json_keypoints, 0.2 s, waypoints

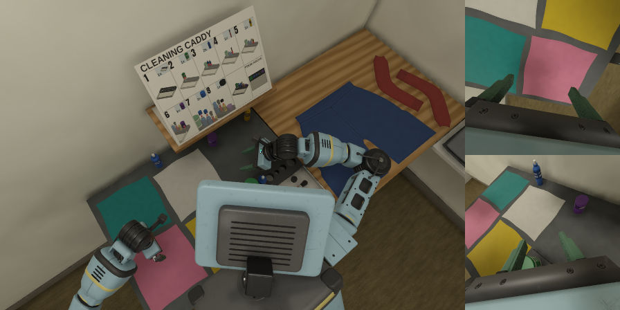R 492 -250 195, 45 52 -72, 72 -69 -5, 64. L 435 201 184, 0 0 -100, -100 0 0, 110. Base. Camera 185 43 1210, 32 -24 -92, -60 -80 0
{"right": {"points": [437.9, -313.2, 282.0, 461.4, -221.6, 197.1, 522.1, -279.2, 193.0]}, "left": {"points": [435.1, 201.5, 303.7, 370.4, 201.6, 183.5, 500.4, 201.4, 183.8]}, "base": [0.0, 0.0, 0.000]}

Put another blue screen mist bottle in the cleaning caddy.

{"right": {"points": [439.6, -299.7, 285.8, 465.2, -208.0, 201.6, 525.4, -266.1, 198.3]}, "left": {"points": [435.0, 201.4, 303.5, 370.3, 201.4, 183.3, 500.3, 201.3, 183.6]}}
